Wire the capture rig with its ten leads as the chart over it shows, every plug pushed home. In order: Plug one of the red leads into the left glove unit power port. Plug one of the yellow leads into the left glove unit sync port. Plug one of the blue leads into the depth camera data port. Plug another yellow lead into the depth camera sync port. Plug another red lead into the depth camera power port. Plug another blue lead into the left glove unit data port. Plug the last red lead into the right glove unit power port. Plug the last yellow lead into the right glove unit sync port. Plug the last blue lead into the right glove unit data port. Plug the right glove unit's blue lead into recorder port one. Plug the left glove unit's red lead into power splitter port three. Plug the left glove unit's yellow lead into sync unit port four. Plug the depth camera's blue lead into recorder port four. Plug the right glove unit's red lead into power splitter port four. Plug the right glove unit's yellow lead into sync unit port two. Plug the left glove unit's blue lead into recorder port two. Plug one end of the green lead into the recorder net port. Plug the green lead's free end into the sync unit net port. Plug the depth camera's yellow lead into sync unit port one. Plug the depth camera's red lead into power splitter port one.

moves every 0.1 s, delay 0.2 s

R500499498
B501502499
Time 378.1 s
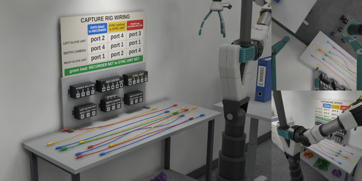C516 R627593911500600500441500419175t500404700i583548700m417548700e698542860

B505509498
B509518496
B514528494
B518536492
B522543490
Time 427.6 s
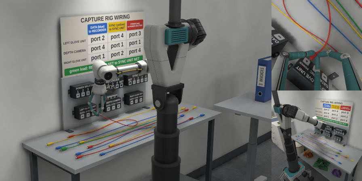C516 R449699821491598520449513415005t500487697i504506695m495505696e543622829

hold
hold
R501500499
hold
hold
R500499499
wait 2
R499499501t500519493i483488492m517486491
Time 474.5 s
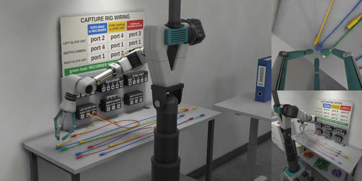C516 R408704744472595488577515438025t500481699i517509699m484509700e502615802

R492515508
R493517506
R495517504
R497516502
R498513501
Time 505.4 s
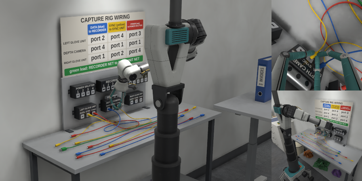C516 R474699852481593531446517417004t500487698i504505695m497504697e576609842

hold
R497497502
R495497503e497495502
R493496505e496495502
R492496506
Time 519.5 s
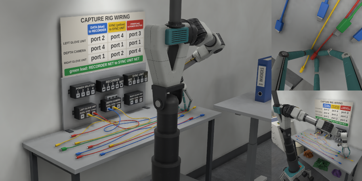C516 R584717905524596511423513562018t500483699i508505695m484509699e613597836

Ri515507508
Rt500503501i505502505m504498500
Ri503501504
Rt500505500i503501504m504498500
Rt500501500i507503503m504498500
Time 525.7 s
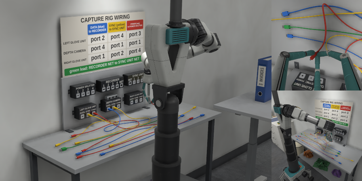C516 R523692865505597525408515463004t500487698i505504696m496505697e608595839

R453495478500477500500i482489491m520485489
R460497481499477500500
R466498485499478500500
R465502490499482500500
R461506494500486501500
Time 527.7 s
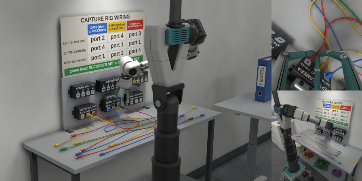C516 R484699857491597523442514420004t500487698i505504696m496505697e579607842

R496499503
R494499504t501520493i481488491m520484489
R495499504
R496499503
R497498502
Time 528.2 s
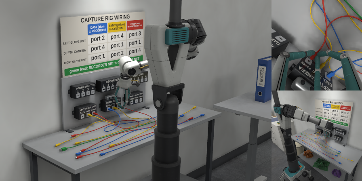C516 R482699859491597523442514420004t500487698i504504696m496505697e578607842

R496498502
R496498503501500500500
R497498502503500503500t501522491i479487489m522483487
R499498501506500505500t501525490i475485487m526481485e510499499
R500499499508500508500t501528488i471483483m529479482
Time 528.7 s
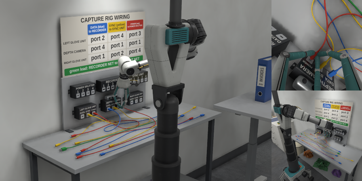C516 R481699860491597524442514420004t500487698i505504696m497505697e577607842

R500499499508500508500t501529487i469482482m530477481
R499499499506500506500t501529487
hold
hold
hold
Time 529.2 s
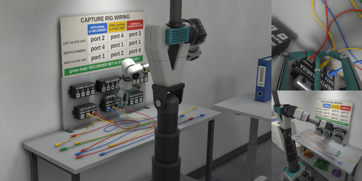C516 R481699860483593532441516421003t500488697i505504696m497505697e582608841

hold
hold
R496496502
R494495504
R493495506
R491494507
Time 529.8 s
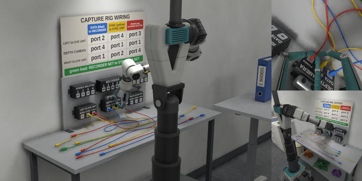C516 R481699860483593532441516421004t500488697i505504696m497505697e581608841

R490494508
R489494508
R490494508t500528488i469481482m529478481
R493496505
R497497501
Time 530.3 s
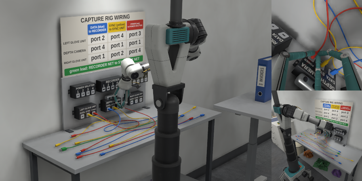C516 R480699862483593532440516421004t500488697i507505696m499505697e580608842

R501500498t500523491i466482482m524479483
R503502497t500523490i465482481m525479482
Rt500524490
hold
hold
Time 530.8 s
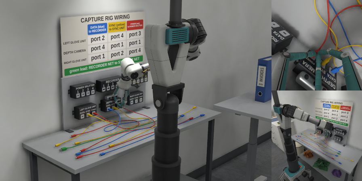C516 R479698862482593533440516421003t500492695i510504697m502505696e580608842

hold
Rt500521492i469483484m522481485
R503501497t500508498i484492493m506491494
R504501496t500493503i502502501m487502502
R504501496t500488504i509506503m481506504
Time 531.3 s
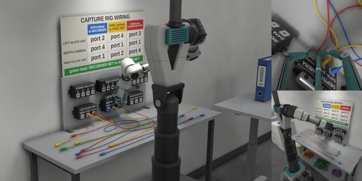C516 R479698862482593533441516421003t500492695i509504697m502505696e581608841

R504500497t500486504
R502497497t500491502m489505503
R502492496t500498500m491504502
R503488495t500501499m491503501
R503489495
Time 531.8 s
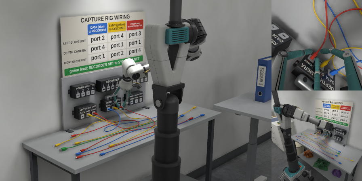C516 R481699861482593533441516421027t500477700i518510700m486510699e582608841

Rt500501500m495500501
Rm497500500
Rm501499500
Rm503499499
hold
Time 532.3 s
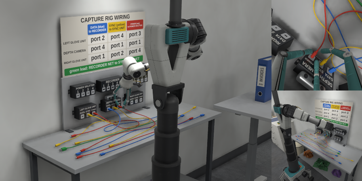C516 R482696860482593533441516421030t500479699i518510700m480511700e583607842

R503494494500499500500i499500500
R508486487500498500500t500508498i489494496m510494497
R509480475500496500500t500502500i499500500m502499500
R504481462500495500500t500506498i492496497m508496498
R497486455500491499500t500497501i505503502m497502502
R492492456500485499500
R487496456500480498500e493500502
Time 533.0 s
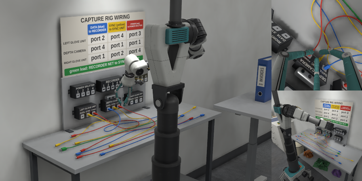C516 R484690851480593532444516418015t500485698i511506698m488507698e586606842

R482500450500478498500e486503501
R477501442500478499500e478507500
R475502438500479499500
R475502437500479499500
R475502436500479499500
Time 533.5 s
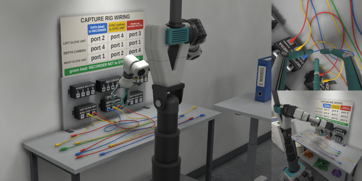C516 R477690829474593525471517406025t500481699i516509700m484509700e578608842

R474502436499478498500
R474502436499478498500
R474502437500479499500
R474502437500479499500
R474502437500479499500
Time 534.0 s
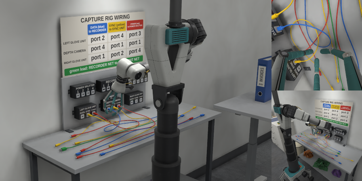C516 R466691801469594515503517401025t500481699i516509700m484509700e562615838

R474502437500478499500
R474502437500478499500e455504485
R475502436500479499500
R474501437500479499500
R474502437499479499500
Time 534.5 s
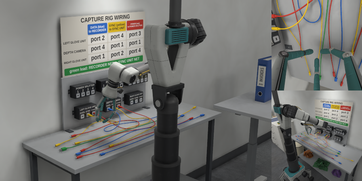C516 R455692773467594506534517407025t500481699i516509700m484509700e541618831

R474502439499478499500
R476503441500478498500
R478503446500478499500
R480504453500479499500
R482509458499483499500
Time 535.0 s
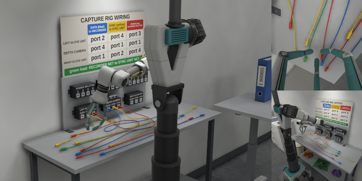C516 R444694746470595495562516423025t500481699i516509700m484509700e521619819

R483515459499488499500
R485521464500492500500
R489524472500494500500
R494521482500495500500
R497512491
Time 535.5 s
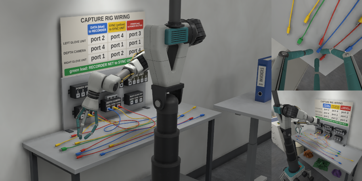C516 R437700728473596489577515438025t500481699i516509700m484509700e511621808

hold
hold
hold
hold
hold
R500500499
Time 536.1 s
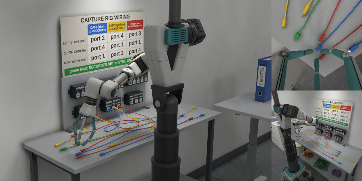C516 R436704725473596488579514440025t500481699i516509700m484509700e510622806

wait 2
R501510498500502501500
R502520498500503501500
R503526498
R501525498
R500523498
R499521499
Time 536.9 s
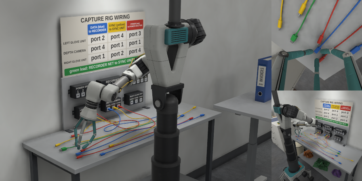C516 R436711725472595488577515438025t500481699i516509700m484509700e512626804

R499519499
R499516500
R499514500i506503503
Ri510506505
Ri513508506
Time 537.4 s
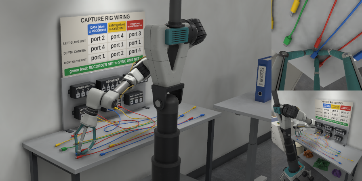C516 R436717725472595488577515438018t500481699i508504695m484509699e513629802

Ri514509507
Ri516510508
Ri518511509m499500501
Rt500504500i507504506m503498501
Ri504503505
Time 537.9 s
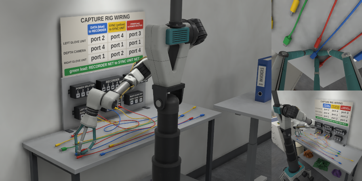C516 R436717725471595488577515438018t500481699i508504695m484509699e513629802

Rt500505500m504498500
Rt500499500i508505504m504497500
Rt500499500
hold
Rm504498500
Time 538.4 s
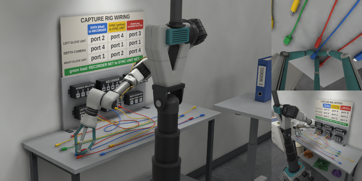C516 R436717725471595487577515439015t500482699i507504695m486508699e513629802

hold
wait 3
Rm499501501
Rt500507498i499500502m508496498
Rt500514495i491495498m517491494
Rt500520493i484491495m524487490
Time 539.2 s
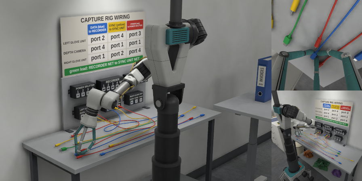C516 R436717725471595487577515438014t500482699i507504695m487507699e513629802

hold
hold
hold
R503508501
R503506501
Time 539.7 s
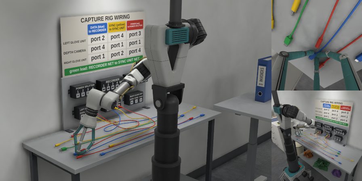C516 R435718725471595488577516438007t500485698i502504695m491505697e513629802

R503502501
R503497501
R502491501
R501484500
R500478499t500511497i495494498m511492496
R501476499i495494497
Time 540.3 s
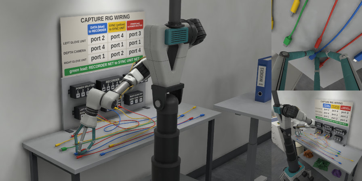C516 R436716725472595488577515438006t500486698i502504696m493506697e513628803

R501475498
R500474499
R500478499
R500487499
hold
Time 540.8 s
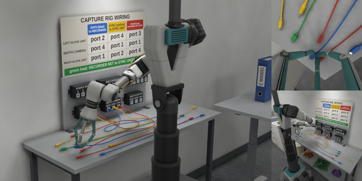C516 R436706725472595488577515438007t500485698i503505696m493506698e511623806

hold
hold
hold
R501491509500505500500
R501484520500510499500
R500479534499514499500
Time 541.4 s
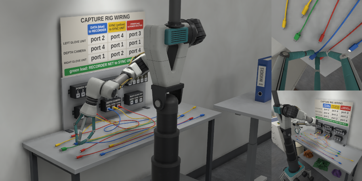C516 R436704725472595488577515438007t500485698i503505696m493506698e511623806

R500480542499515498500
R499483542499518498500
R497487537499521498500
R496491535499523497500
R495492538499524497500
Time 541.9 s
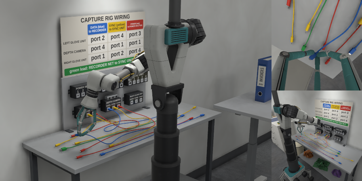C516 R436696741472596493562512422007t500485698i503505696m493506698e517620815

R495493543499524497500
R494492546499524498500
R494493548499524498500i493494497m510490495
R494493547499524498500
R495493545499524498500
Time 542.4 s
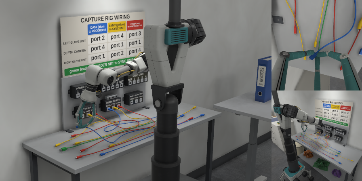C516 R434693758474597500534509407007t500485698i503505696m493506698e521619818

R497493542498523498500
R500494541499523498500
R504494541499523498500
R512496542499524498500
R520498543498524498500
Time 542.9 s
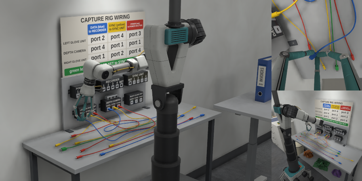C516 R432691780479598506497506400007t500485698i503505696m493506698e526618823

R521502540498523498500
R516506536499522497500
R504514532499519498500
R493519528500515498500
R487520523500511499500
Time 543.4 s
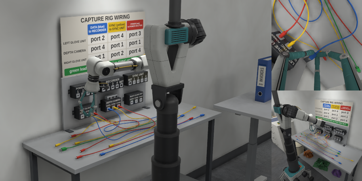C516 R439691797484598509466504406007t500485698i503505696m493506698e533619827

R487516516500507499500
R491509508500504500500
hold
hold
R500499499
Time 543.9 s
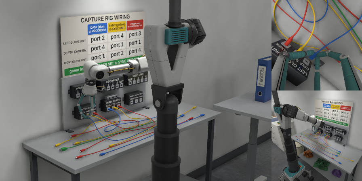C516 R435699806488599511451504413007t500485698i503505696m493506698e531621824

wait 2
R499499500500499500500
R498499502
R496498503500499500500
R496498503
R496498502
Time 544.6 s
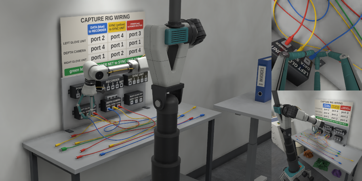C516 R434699808488599511451503413007t500485698i503505696m493506698e531620824

R497499502
R497499502
R497498503
R497498502
Rt501512496i492494496m511489494
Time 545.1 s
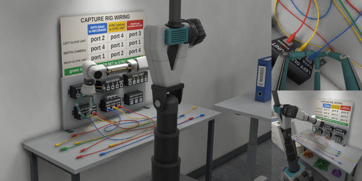C516 R433699809488599511452503413007t500485698i503505696m493506698e530620824

Rt501514495i489492495m513488493
Rt501516494i486491493m516487491
Rt501517494i485490493m516486491
Rt501517494
R498498501t501516494
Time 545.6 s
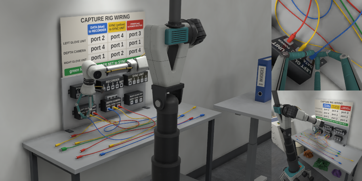C516 R432699809488599510452503413006t500486698i503505696m494506697e530620824

R496498503
R495497504
R494497506
R493497507
R493497508t501516495i486491493
R492496508
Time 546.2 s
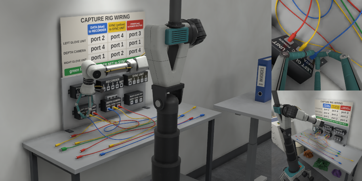C516 R432699810488599510452503412007t500486698i504506696m495507697e529619824

R491496509
Rt501515495m512483492
R493497507t500516494i484488493m514486492
R496498504
R499499500e502497503
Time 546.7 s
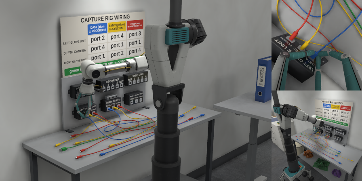C516 R431698811488599510452503412008t500486698i506506696m497508697e528619824

R501500498
R501499498
hold
Ri486489493m515487491
hold
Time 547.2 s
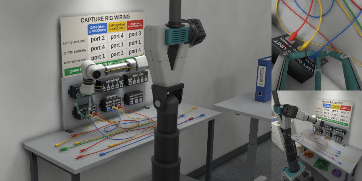C516 R431699810488599511452503413007t500486698i505506696m496507697e529619824

hold
R500499498t500508497i493495497m508493496
R501499497t500499500i500500501m500499500
R502499497i501500500m499500500
R503499497t500499500i502501500m499501500
R503498496t500499500m499501500
R503497496t500498500i503501500m498501500
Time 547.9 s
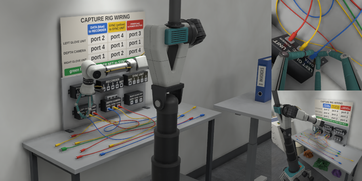C516 R431699810488599511452503413011t500484698i506506697m494508698e529619825

R503493495t500498500i503501500
R504489494t500498500i505502501m494502500
R504490495t500499501i506502502m492502501
Rt500499501i506502502m492501501
Rt500499501i505502502
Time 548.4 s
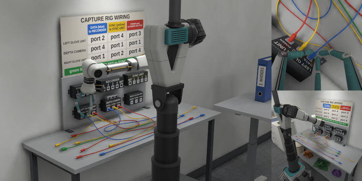C516 R433696808487599511452503413021t500481698i512509698m488511698e530618825

Ri503501501m497500501
Rt500499500
Ri501500500
R503494495500498500500t500502500i498499500m501499500
R509486487500495501500t500508498i491494497m509494497
R513481475501493501500t500502500i498498500m502498500
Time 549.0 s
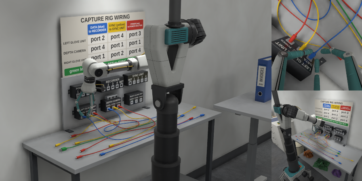C516 R434695808488599511452503412027t500480699i517510699m482511699e530618826

R513482463501491501500i502501501m499500501
R510487457501488500500
R506493459501483500500
R504498459501480501500t500499500
R502500455501478502500
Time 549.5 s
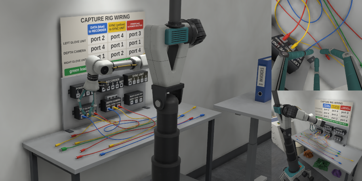C516 R438689794485598510466504406023t500482699i516509699m484509699e532618827

R501502448502477502500
R500503444502476501500
R500504441502476501500
R500504440501477502500
R500504440501477502500
